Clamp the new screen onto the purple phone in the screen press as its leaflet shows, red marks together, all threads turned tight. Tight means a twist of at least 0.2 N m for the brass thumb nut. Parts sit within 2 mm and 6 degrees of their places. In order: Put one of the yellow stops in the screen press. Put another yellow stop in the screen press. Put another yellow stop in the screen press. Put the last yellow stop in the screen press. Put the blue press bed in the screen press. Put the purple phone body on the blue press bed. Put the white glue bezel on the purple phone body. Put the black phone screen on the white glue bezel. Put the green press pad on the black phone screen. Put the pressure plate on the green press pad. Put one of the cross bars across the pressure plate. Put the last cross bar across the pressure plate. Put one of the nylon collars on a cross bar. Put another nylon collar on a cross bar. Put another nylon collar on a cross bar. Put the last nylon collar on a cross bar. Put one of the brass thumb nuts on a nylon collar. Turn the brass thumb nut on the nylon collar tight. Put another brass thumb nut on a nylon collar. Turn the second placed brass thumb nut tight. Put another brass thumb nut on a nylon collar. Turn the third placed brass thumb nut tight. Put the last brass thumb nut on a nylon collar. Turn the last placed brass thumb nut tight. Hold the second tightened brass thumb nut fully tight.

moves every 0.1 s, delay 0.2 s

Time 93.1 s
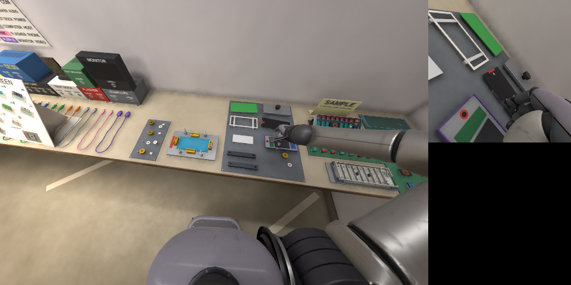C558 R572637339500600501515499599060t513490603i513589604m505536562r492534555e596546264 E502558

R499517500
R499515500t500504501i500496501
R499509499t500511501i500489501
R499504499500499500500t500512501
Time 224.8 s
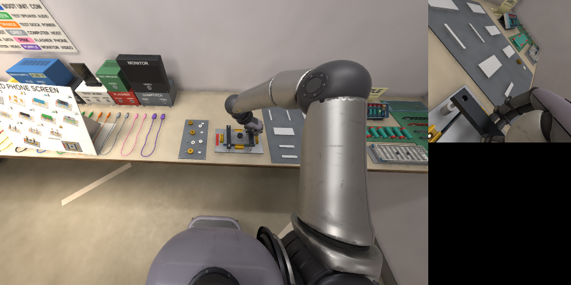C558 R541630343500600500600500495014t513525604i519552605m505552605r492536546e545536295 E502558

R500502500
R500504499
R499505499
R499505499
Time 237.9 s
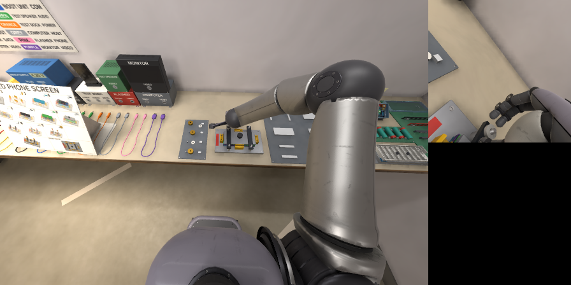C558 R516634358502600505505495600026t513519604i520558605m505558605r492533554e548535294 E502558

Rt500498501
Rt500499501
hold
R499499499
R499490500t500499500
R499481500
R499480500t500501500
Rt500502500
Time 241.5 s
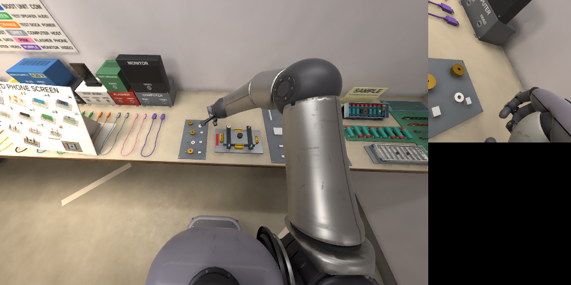C558 R496631363500600504463497593018t513518590i514559591m505537562r492534555e534535295 E502558

R475514508498494500500i500501500
R478516506
R478516505498498500500
R482514504
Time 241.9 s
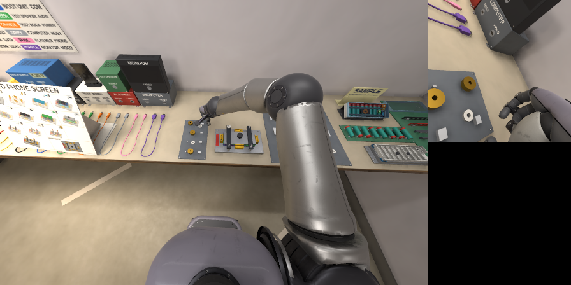C558 R487635366500600501455499589017t513518590i514560591m505537563r492534556e534543298 E502558

R486511503
R492507502
hold
hold
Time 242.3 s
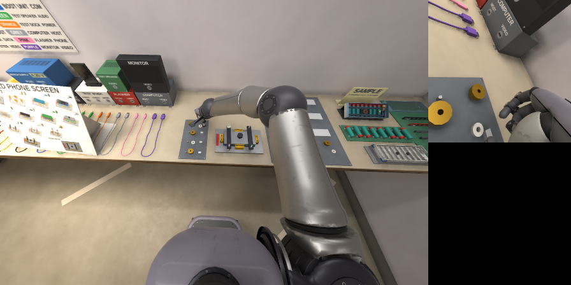C558 R482639368500600499454500589017t513518590i514560591m505537563r492534556e533551301 E502558

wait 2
R499499499
hold
R499501499
R500505499
R500511499
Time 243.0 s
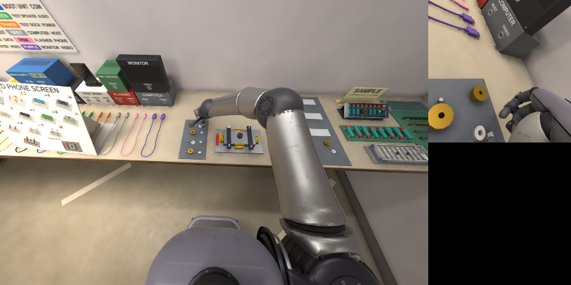C558 R481640368500600500454500589017t513518590i514560591m505537563r492534556e532552301 E502558

R500519499
R500522499
R500520499
R500513500t501505500i500495500
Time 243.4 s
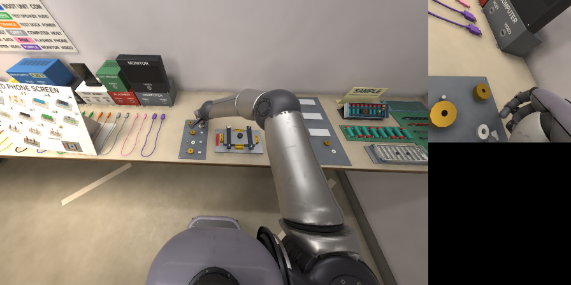C558 R481643368500600500454500589017t513518590i514560591m505537563r492534556e531554302 E502558

hold
Ri501495500
Ri501495500
Rt500502500i500495500
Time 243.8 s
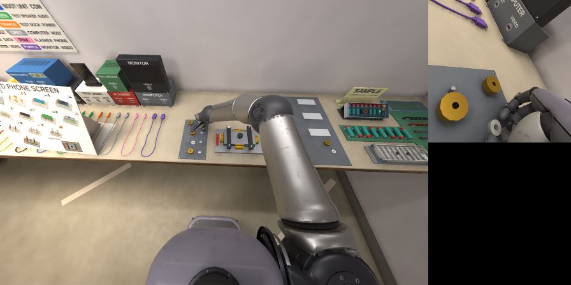C558 R481648368500600500454500589012t514521590i514557591m505537563r492534556e530558302 E502558

R499500499t500502500i500495500
Rt500503500i500495500
Rt500499500i500499500
Rt500502499i500498499m500500498r500500498
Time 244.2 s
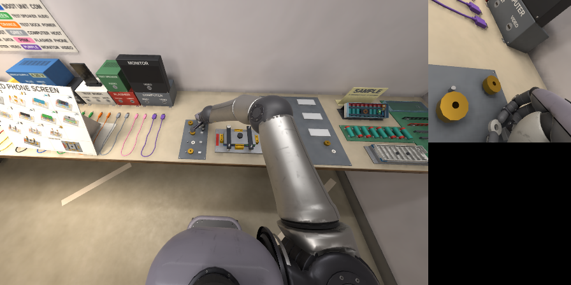C558 R481648368500600500454500589007t514524590i515551591m505537563r492534556e530558302 E502558

Rm500500497
Rt501505498i501496498r500500497
R500500499m500500497
Rr500500498
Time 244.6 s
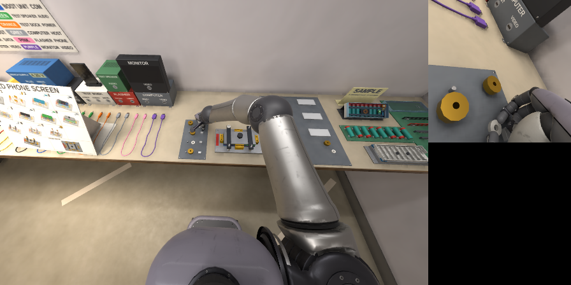C558 R481648368500600500454500589006t514525590i515550591m505537561r492534555e530558302 E502558

Rm500500497r500500498
Rr500500498e504503501
Re507504501
R500496499m500500498r500500498
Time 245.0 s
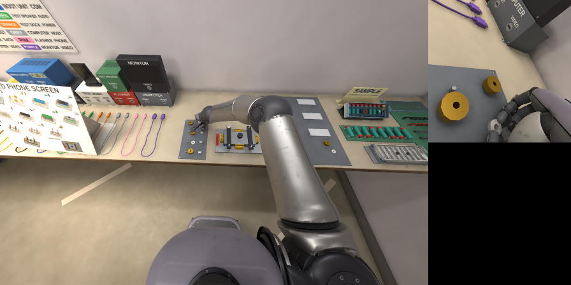C558 R481648368500600500454500589006t515525590i515550591m505537558r492534552e530558302 E502558

R500492499
R499487500
R500483499m500501499r500501499
R503473497
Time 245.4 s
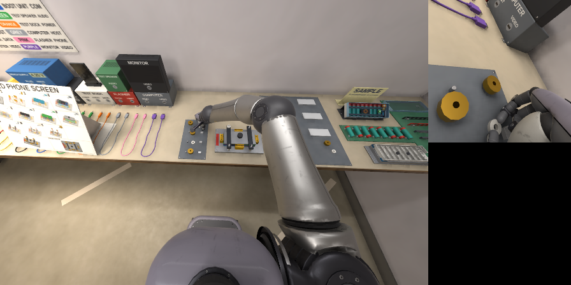C558 R481648368500600500454500589006t515525590i515550591m505537555r492534550e531558303 E502558

R509463494501501500500
R522462485500503500500
R536468477500505500500
R548479469500507500500e522452481
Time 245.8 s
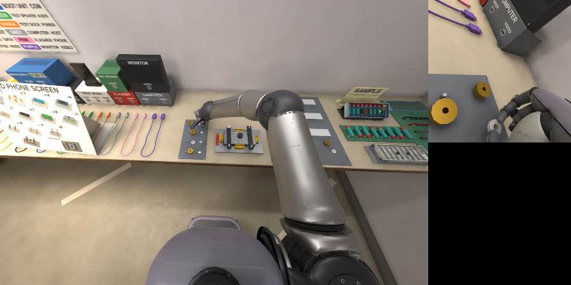C558 R482640367500600500454500589006t515525590i515550591m505538554r492535549e534553302 E502558

R555487465500508500500e533461481
R557492462499508500500e549474482
R558495461499508500500
R557495461499508500500
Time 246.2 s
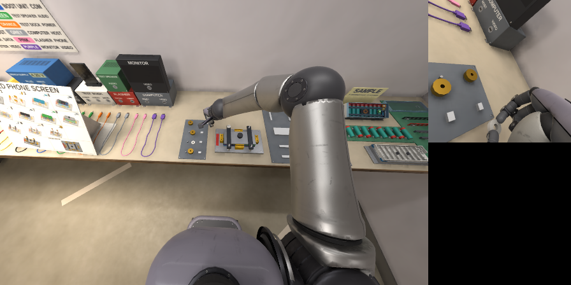C558 R495632360500600501460499592006t515525590i515550591m505538554r492535549e541538296 E502558

R557495462500508500500
R557495463500507500500
R558496463500507499500
R558498463500507499500e555500461
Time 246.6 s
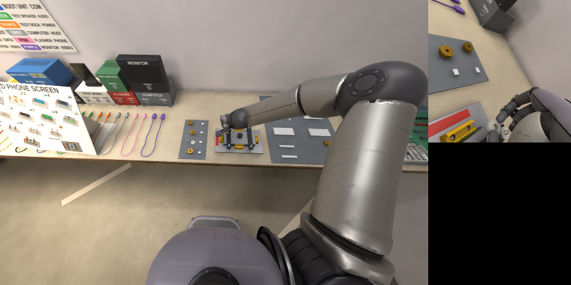C558 R514631347500600500469500595006t515525590i515550591m505538554r492535549e560534289 E502558

R555500463499506499500e551503459
R545505469499505500500e543508466
R533510477
R518510486
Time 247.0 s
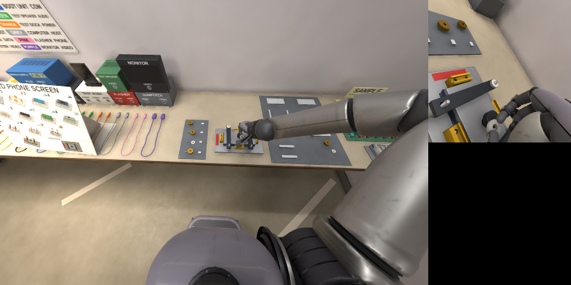C558 R532630336500600501476499597006t515525590i515550591m505538554r492535549e578533278 E502558

R508507493
hold
hold
hold
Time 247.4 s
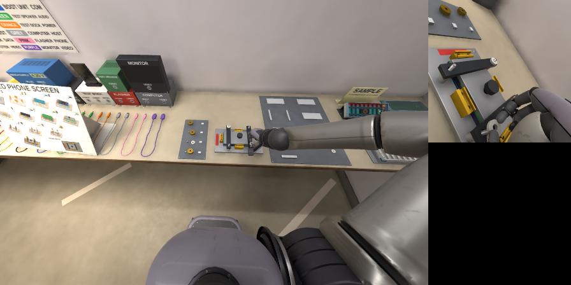C558 R541633330500600500479500598006t515525590i515550591m505538554r492535549e586537272 E502558

R499500500
R499501500
R499505500
R500508500
R500511500
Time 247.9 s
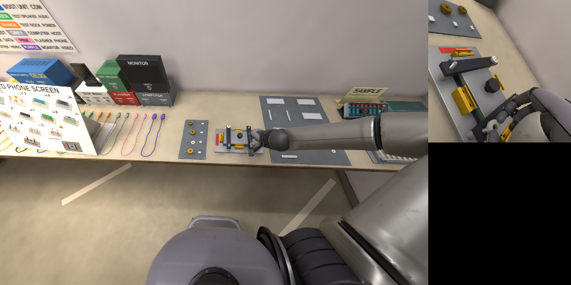C558 R541633330500600500479500598006t515525590i515550591m505538554r492535549e587537272 E502558

R500511500
R499508499
R499505499
hold
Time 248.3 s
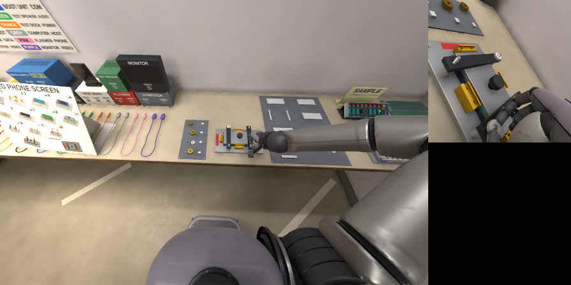C558 R541636330500600500479500598006t515525590i515550591m505538554r492535549e587539273 E502558

hold
hold
Rt500502500i500496499r500501499
Rt500501500i500499500r500501500
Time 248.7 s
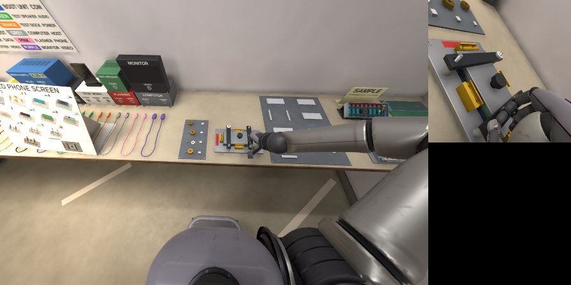C558 R541637330500600500479500598006t515526590i515551591m505538554r492535549e588541273 E502558

Rt500499500i500501500r500499500
Rt500498500i500502500r500499501
Rt500496501i500504500
Rt500495500i500504499
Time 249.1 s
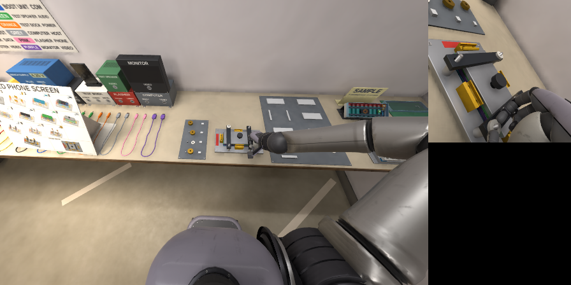C558 R541637330500600500479500598007t515525590i515551592m505538554r492535549e588541273 E502558

Ri499506500m500499504r500500503
Rm500500505r500499504
Rm500500505r500499505
Rm500500504
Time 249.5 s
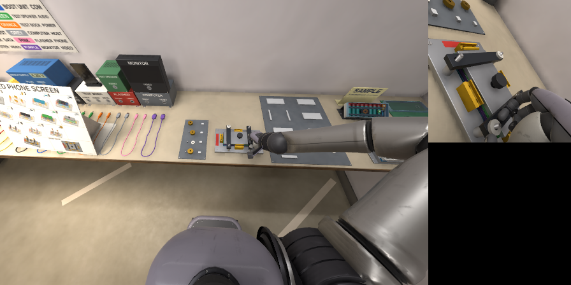C558 R541637330500600500479500598014t515520590i515557591m505537556r492534551e588541273 E502558

Rm500499503r500500502
hold
hold
R504487500500502500500t499499501i500502500r500500501
R511478499500505500500
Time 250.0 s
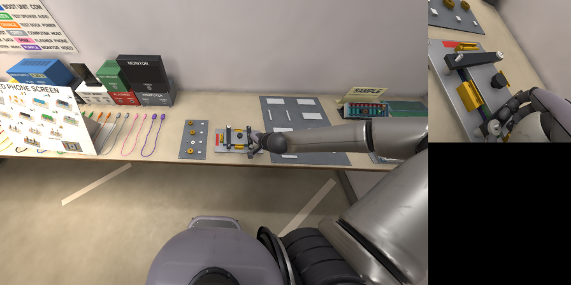C558 R541637330500600500479500598015t515520590i514559592m505536562r492534555e588541273 E502558

R528478499501510500500
R544486498500516500500e513491472
R556495498500520500500
R561499498500521500500
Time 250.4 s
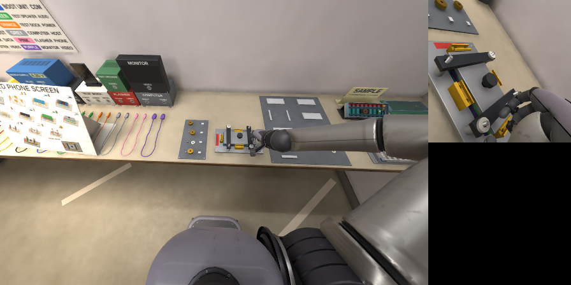C558 R544633330500600500483500599017t514519591i514560592m505536562r492534556e588537270 E502558

R562500498500522499500
R563500498500522499500e512502476
R563500498500522499500e510502479
R563500498500522499500e508502482
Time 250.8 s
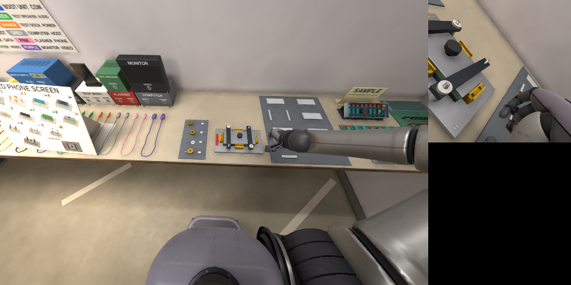C558 R563632329499600500505500600017t514519591i514561592m505536562r492534556e593536261 E502558

R563501498500522500500e505501487
R563500498500522500500e503500491
R563500498500522499500e502500494
R563500498500522499500e501501498
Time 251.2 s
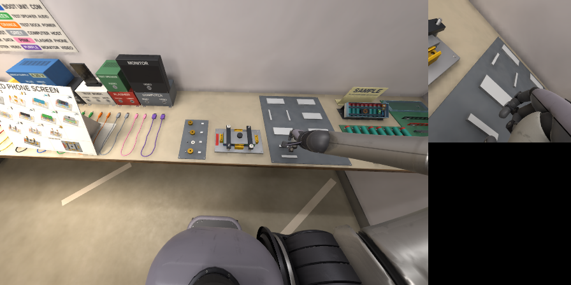C558 R583632329500600500529500596017t514519591i514561592m505536562r492534556e596537254 E502558

R563500498500523499500e500501502
R564500498500522499500e499502505
R563501498500522500500e499504509
R563503499500520500500e500507511
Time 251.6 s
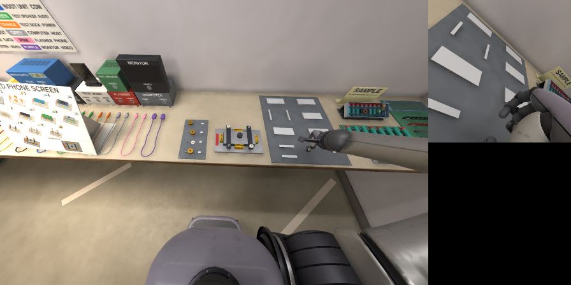C558 R603632328500600500551500586017t514519591i514561592m505536562r492534556e596537253 E502558

R562508499500517499500e502513514
R559513499500513499500e504519515
R552517498500509499500
R542517499
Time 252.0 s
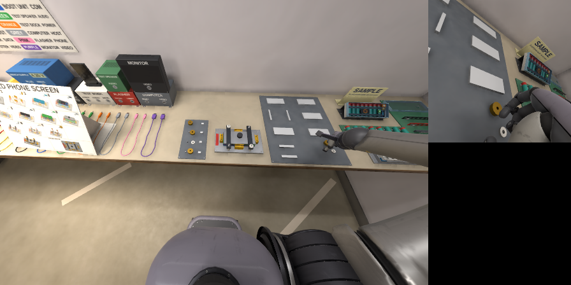C558 R624633327499600500569500572017t514519591i514561592m505536562r492534556e596538256 E502558

R527512499
R514506500
hold
hold
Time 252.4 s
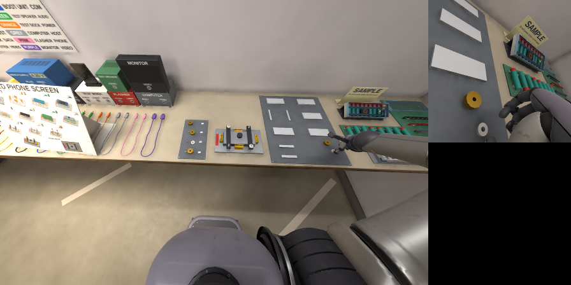C558 R638639327500600500575500567017t514519591i514561592m505536562r492534556e597545260 E502558

hold
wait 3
R498499500
hold
hold
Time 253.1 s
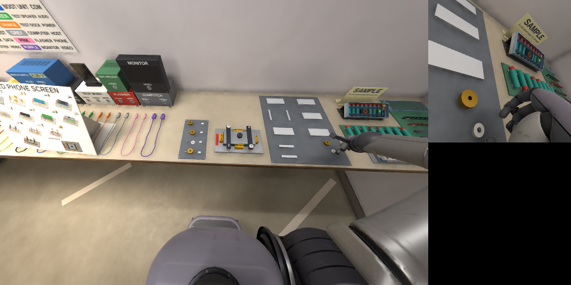C558 R640640327500600500575500567017t514519591i514561592m505536562r492534556e598546261 E502558

hold
R499503500
R499508501
R499515501
R499521501
R499521500
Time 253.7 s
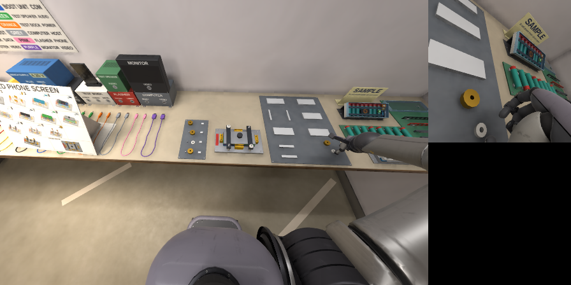C558 R640641327500600500575500567017t514519591i514561592m505536562r492534556e598546261 E502558

R499517500t500505500i500496500
R500510500t501506500i501495500
Ri501495500
Ri501495500
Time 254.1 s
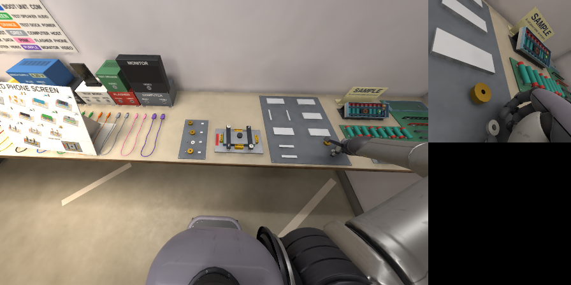C558 R640647327500600500575500567014t514521591i514559592m505536562r492534556e598551263 E502558

Ri500495500
Ri500495500
Ri500497500
Rt500500499i500499499r500500499
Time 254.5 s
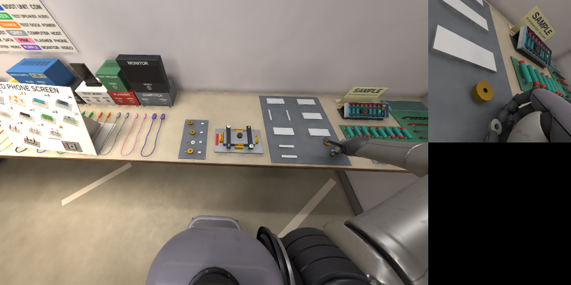C558 R640648328500600500575500567007t515525591i515553592m505536562r492534556e598552264 E502558

Rt500502498i500498498m500500498r500500497
Rm500500497
Rt500504498i500496499
Rt500503499m500500497r500500498
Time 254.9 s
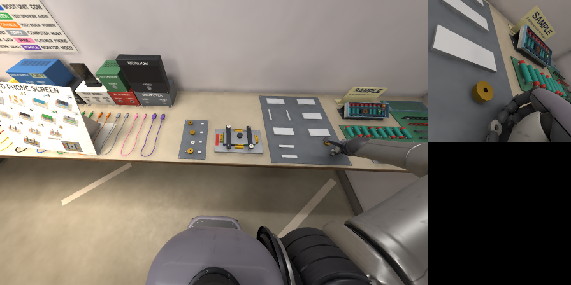C558 R640648327500600500575500567006t515525590i515551591m505536561r492534554e598552263 E502558

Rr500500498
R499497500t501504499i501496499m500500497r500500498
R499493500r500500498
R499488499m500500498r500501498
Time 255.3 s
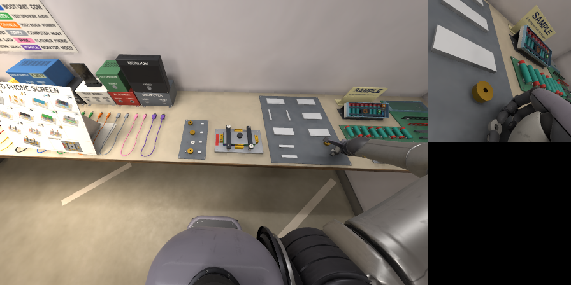C558 R640648328500600500575500567005t514525590i515551591m506536557r492534551e598552263 E502558

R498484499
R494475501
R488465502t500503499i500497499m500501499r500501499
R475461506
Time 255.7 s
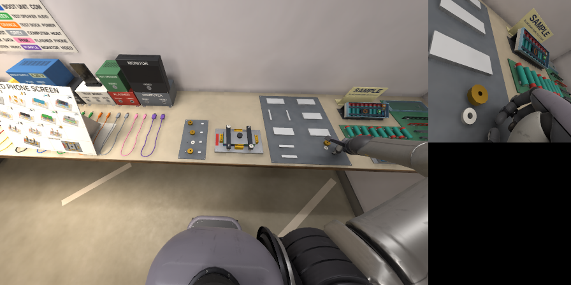C558 R640645327500600500575500567001t515528589i516547590m506536555r492534549e598550263 E502558

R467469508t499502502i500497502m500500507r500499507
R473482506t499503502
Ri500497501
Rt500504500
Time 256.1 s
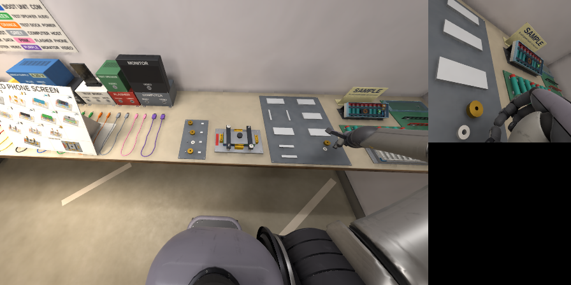C558 R633634330500600500575500567000t515531590i516545591m506536558r492534552e595541262 E502558

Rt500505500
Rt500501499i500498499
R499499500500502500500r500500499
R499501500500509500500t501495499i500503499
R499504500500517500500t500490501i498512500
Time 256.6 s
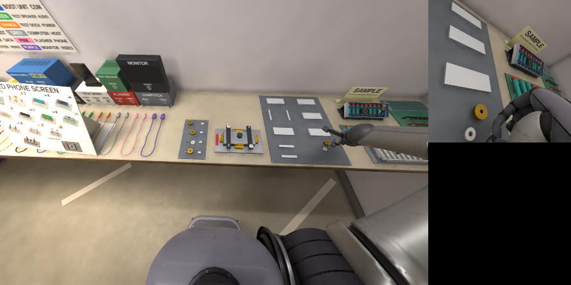C558 R631634330500600500575500567000t514534591i516543592m506537562r492534556e594539262 E502558

R499506499500524500500t500487500i498517500
R499507500500529500500t499489500
R499508500500531500500r500500501
R499508500500532500500
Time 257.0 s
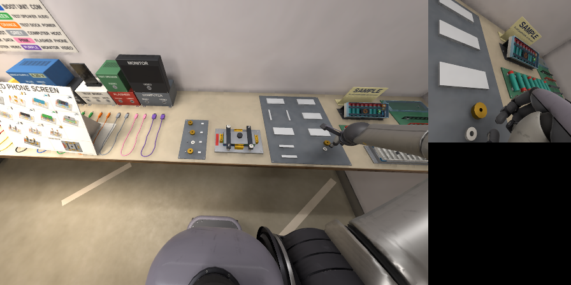C558 R631635330500600500583500555007t514525591i515553592m506537562r492534555e593540264 E502558

R498508500500532500500
R498508499500531500500
R498507499500528499500
R499506499500523499500
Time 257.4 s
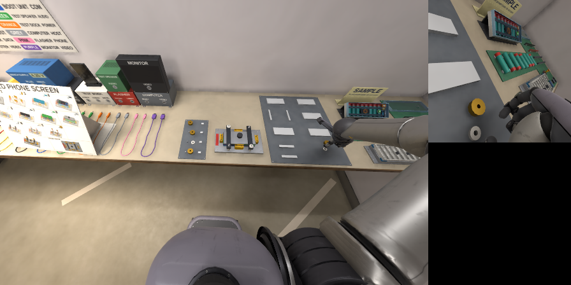C558 R631637330500600500597500524017t514519590i514560592m506537562r492534556e590543271 E502558

hold
R499501500500507500500
hold
hold
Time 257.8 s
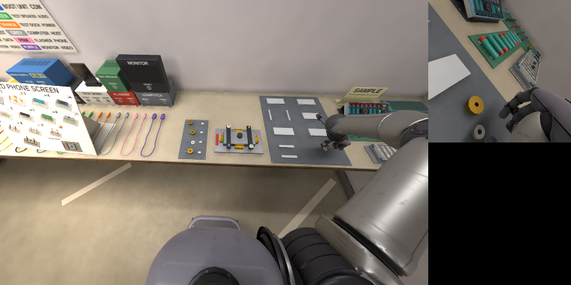C558 R631640330500600500600500497017t514519590i514560592m506537562r492534556e588546276 E502558

hold
R500502499
R500507499
R500515499
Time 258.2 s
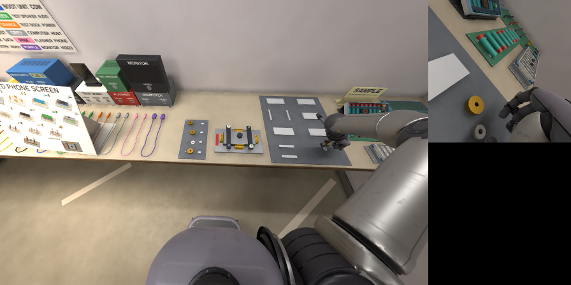C558 R631640330500600500600500495017t514519590i514560592m506537562r492534556e588547277 E502558

R500521499
R499521500
R499518500t501504500i501496500
Rt501505500i501495500
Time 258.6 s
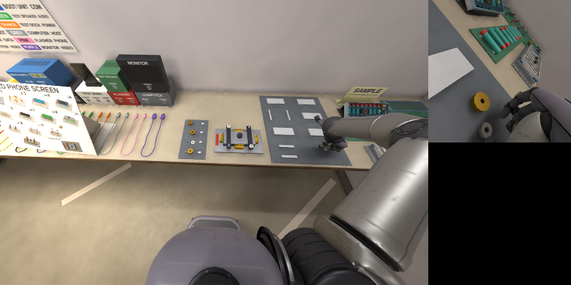C558 R631645330500600500600500495017t514519590i514560592m506537562r492534556e588549278 E502558

Ri501495500
Ri500495500
R499500499i500495500
Rt500502500i500495500
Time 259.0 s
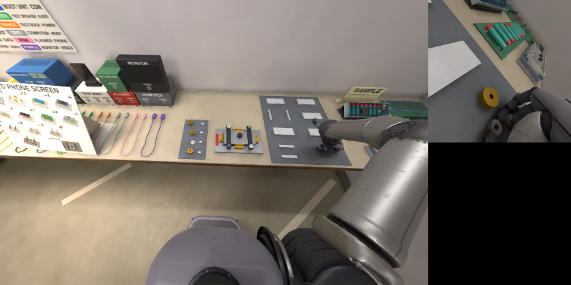C558 R631648330500600500600500495010t514523590i515555591m506537562r492534556e588552280 E502558

Rt500503500i500495500
Rt500501500i500499500
Rt500501499i500499499r500500499
Rt500503498i500497498m500500497r500500497
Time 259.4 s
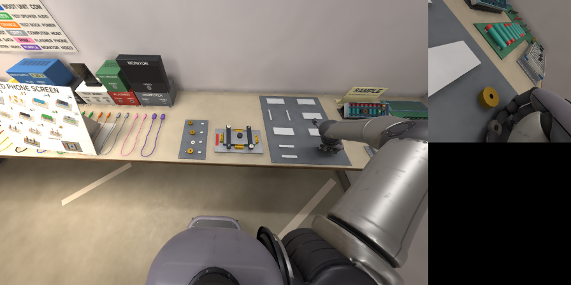C558 R631648330500600500600500495006t514525591i515551592m506537562r492534556e588552280 E502558

hold
Ri501496499
Rm500500497r500500498
R499497500r500500498
R499494500t500503499m500500497r500500498
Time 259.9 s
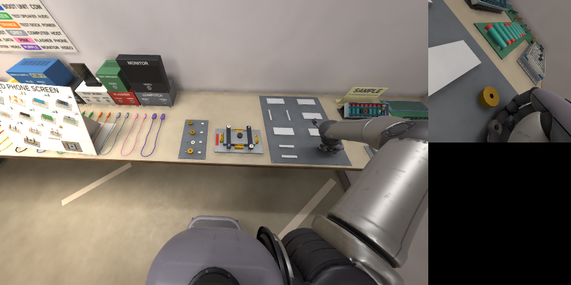C558 R631648330500600500600500495006t514525590i515551591m506537559r492534553e588552280 E502558

R499489500
R499485499m500500498r500500498
R496476500500499500500
R491465502500498500500
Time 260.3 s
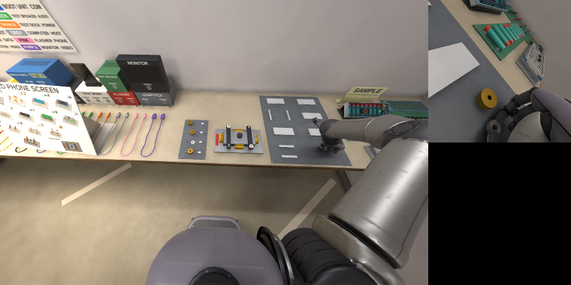C558 R631647330500600500600500495005t514525590i516550592m506537556r492534551e588551279 E502558

R479461505500495500500i500495498m500501499r500501499
R464466509500491500500
R450476513499487500500
R441485516499484500500
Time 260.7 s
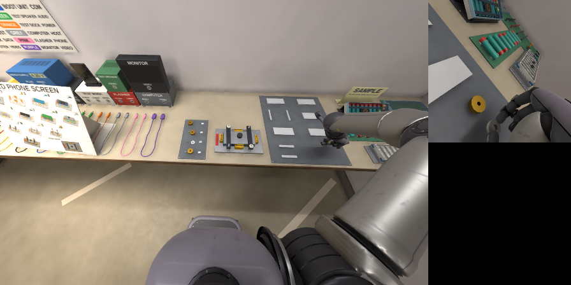C558 R627637331500600500600500498006t514525590i515550592m506537554r492534549e588545276 E502558

R437491518500483500500
R435495517500483500500
R434496518500482500500
R434496517500482500500
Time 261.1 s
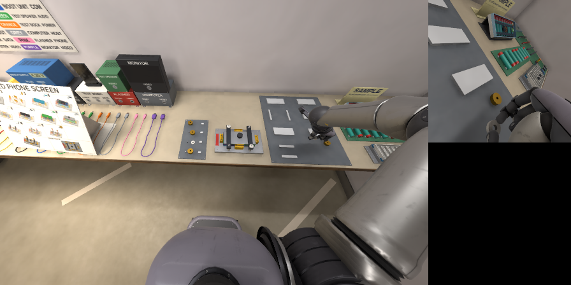C558 R610632336500600500599500515006t514525590i515550592m506538554r492535549e583538277 E502558

R434496518500482500500
R434496518500483500500
R434496518500483501500
R434497517500483501500
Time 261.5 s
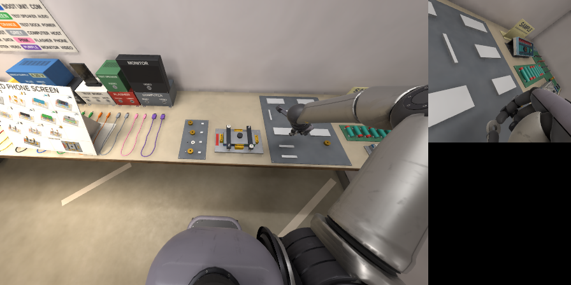C558 R589631343501600500594499534006t514525591i515550592m506538554r492535549e575534281 E502558

R434497517500483501500
R434497517500483500500e468498515
R433497518500484500500
R433498518500485500500
